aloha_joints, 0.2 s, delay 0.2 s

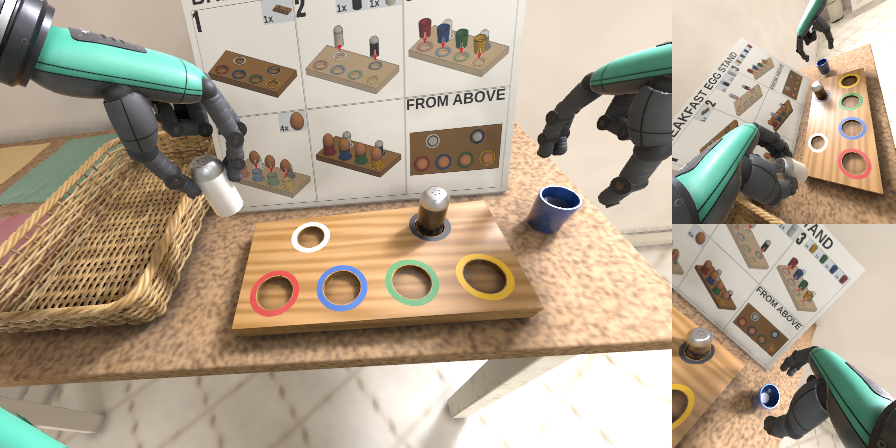R joints 125 59 -83 121 -98 73 -139, 539 -121 892, 0 0 -100, 91 41 0, 68, tips 15 5 124, 23 89 125, 7 89 125, -10 40 66, -22 39 60. L joints 134 93 -76 137 107 -79 16, 412 237 937, 0 0 -100, -84 55 0, 25, tips 15 -25 124, 24 -64 125, 6 -64 125, -10 -43 56, -22 -41 51. Torso joints 80. Base. Head 19 28. Camera 246 30 1093, 61 29 -74, 30 -95 -12
[2.340, 1.619, -1.325, 2.388, 1.876, -1.380, 0.272, 0.26, 0.015, -0.025, 0.124, 0.024, -0.064, 0.125, 0.006, -0.064, 0.125, -0.010, -0.043, 0.056, -0.022, -0.041, 0.051, 2.177, 1.021, -1.453, 2.110, -1.716, 1.274, -2.422, 0.71, 0.015, 0.005, 0.124, 0.023, 0.089, 0.125, 0.007, 0.089, 0.125, -0.010, 0.040, 0.066, -0.022, 0.039, 0.060, 0.080, 0.000, 0.000, 0.000, 0.333, 0.482]

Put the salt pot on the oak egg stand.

[2.279, 1.402, -1.408, 2.405, 1.710, -1.257, 0.454, 0.10, 0.017, -0.041, 0.120, 0.022, -0.056, 0.123, 0.006, -0.058, 0.123, -0.010, -0.043, 0.056, -0.021, -0.041, 0.051, 2.170, 1.022, -1.458, 2.111, -1.722, 1.268, -2.420, 0.72, 0.015, 0.005, 0.124, 0.023, 0.089, 0.125, 0.007, 0.089, 0.125, -0.010, 0.040, 0.066, -0.021, 0.039, 0.059, 0.082, 0.000, 0.000, 0.000, 0.333, 0.482]
